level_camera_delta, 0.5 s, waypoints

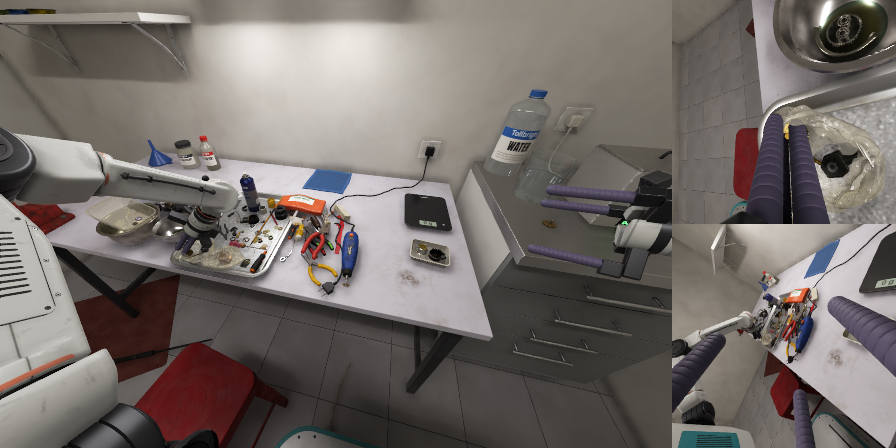R 391 260 328, -74 24 62, 66 13 74, 116. L -488 526 489, -67 73 -15, 17 34 93, 9. Camera 1313, 0 65 76, 100 0 0

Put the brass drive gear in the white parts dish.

R500500500 L519481503500500500496
